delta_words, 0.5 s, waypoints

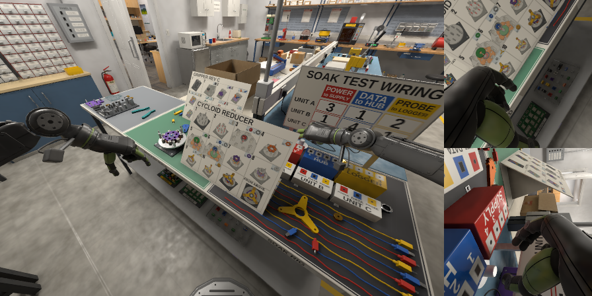R 384 410 528, 22 70 68, -88 -16 45, 44, tips 15 17 124, 23 77 125, 6 77 126, -10 40 66, -21 39 59. L -301 379 329, 0 100 0, -90 0 -43, 57, tips 15 2 124, 15 -96 125, 6 -43 74, -10 -40 66, -21 -39 60. Base. Head 0 41. Camera 1401, 0 66 75, 100 0 0

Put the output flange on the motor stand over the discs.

R right 24 down 63 away 53 tipaway 6 cw 2 tipright 3 open 1t500498500i500500500m500501500r500500500l501501500 L right 0 close 1t500500500i500500500m500500500r500500500l500500500 B500500500 E501500
